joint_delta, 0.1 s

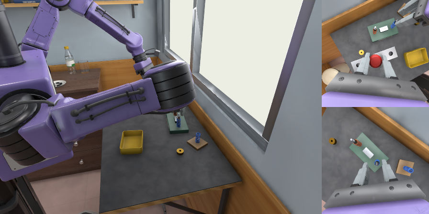R joints 107 23 65 90 75 66 20, 578 -29 112, 29 16 -94, 49 -87 0, 38. L joints 151 9 11 104 17 -40 134, 544 155 181, 22 -31 -92, -81 -58 0, 33. Torso joints 716. Base. Camera 143 -639 558, 43 75 -50, 86 -50 -2

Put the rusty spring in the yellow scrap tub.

R475362531321539534444500 L530526474527492488483489 B500500500
